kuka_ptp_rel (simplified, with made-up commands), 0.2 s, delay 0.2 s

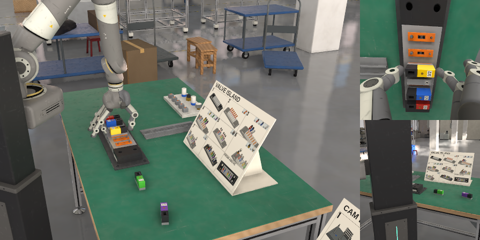R joints 48 36 21 135 -53 19 -121, 379 -167 76, -1 0 -100, -68 73 1, 79, tips 0 -52 176, 30 110 168, 0 50 178, -30 111 167. Torso joints 865. Base. Camera -910 -951 809, 84 33 -42, 37 -93 0

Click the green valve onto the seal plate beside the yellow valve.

PTP_REL {A1 1.34, A2 -1.03, A3 1.47, A4 0.36, A5 0.68, A6 1.08, A7 -1.25}
GRIP(79.9)
SET_thumb({thumb_x 0.0, thumb_y 1.1, thumb_z 0.0})
SET_index({index_x 0.0, index_y 0.4, index_z -1.0})
SET_ring({ring_x 0.0, ring_y 0.9, ring_z -0.3})
